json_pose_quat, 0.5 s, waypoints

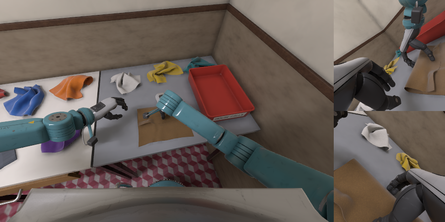R 492 26 22, 0 0 -100, 98 19 0, 69, tips 15 5 124, 22 89 126, 4 89 125. L 443 195 82, 33 -27 -91, -76 49 -42, 22, tips 15 -28 125, 21 -65 125, 4 -65 126. Base. Head 0 57. Camera 143 0 555, 54 0 -84, 0 -100 0
{"right": {"position": [0.492, 0.026, 0.022], "rotation": [0.002, 0.635, 0.773, 0.001], "gripper": 0.069, "thumb": [0.015, 0.005, 0.124], "index": [0.022, 0.089, 0.126], "middle": [0.004, 0.089, 0.125]}, "left": {"position": [0.443, 0.195, 0.082], "rotation": [0.082, -0.461, 0.860, -0.201], "gripper": 0.022, "thumb": [0.015, -0.028, 0.125], "index": [0.021, -0.065, 0.125], "middle": [0.004, -0.065, 0.126]}, "base": [0.000, 0.000, 0.000], "head": [-0.001, 1.000]}

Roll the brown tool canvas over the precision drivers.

{"right": {"position": [0.492, 0.026, 0.018], "rotation": [0.002, 0.633, 0.774, 0.002], "gripper": 0.060, "thumb": [0.015, 0.010, 0.124], "index": [0.021, 0.085, 0.126], "middle": [0.004, 0.084, 0.125]}, "left": {"rotation": [0.084, -0.464, 0.858, -0.204], "middle": [0.004, -0.066, 0.126]}}
